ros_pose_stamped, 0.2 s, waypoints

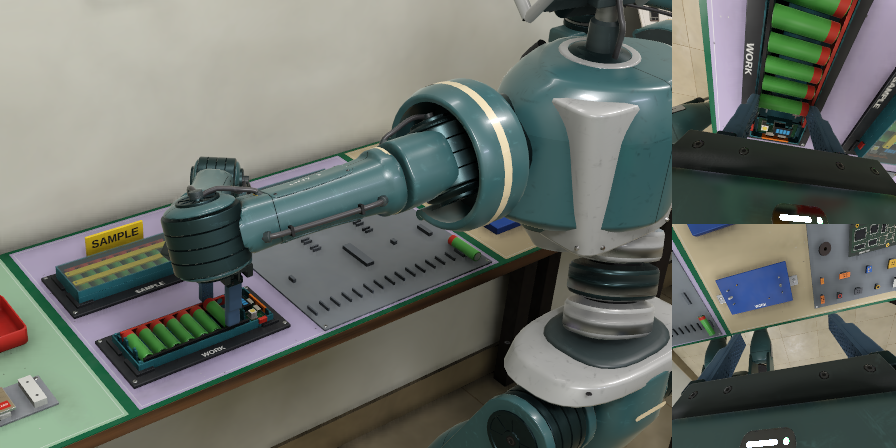R 313 -322 221, -1 -1 -100, -1 -100 1, 110. L 333 375 36, 0 0 -100, 100 0 0, 63. Base. Camera -739 1025 934, 67 -54 -52, -60 -80 5
right_pose: {position: {x: 0.3133, y: -0.3215, z: 0.2206}, orientation: {x: 1.000, y: -0.005, z: -0.004, w: 0.005}}
right_gripper: {position: 0.1100}
left_pose: {position: {x: 0.3331, y: 0.3754, z: 0.0363}, orientation: {x: 0.708, y: 0.706, z: -0.001, w: 0.002}}
left_gripper: {position: 0.0628}
base: {forward: 0.0000, left: 0.0000, turn_left: 0.000}

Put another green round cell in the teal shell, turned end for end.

right_pose: {position: {x: 0.3131, y: -0.3216, z: 0.2206}, orientation: {x: 1.000, y: -0.005, z: -0.004, w: 0.005}}
left_pose: {position: {x: 0.3342, y: 0.3750, z: 0.0323}, orientation: {x: 0.708, y: 0.706, z: -0.001, w: 0.002}}
left_gripper: {position: 0.0528}
base: {forward: -0.0001, left: 0.0001, turn_left: 0.000}
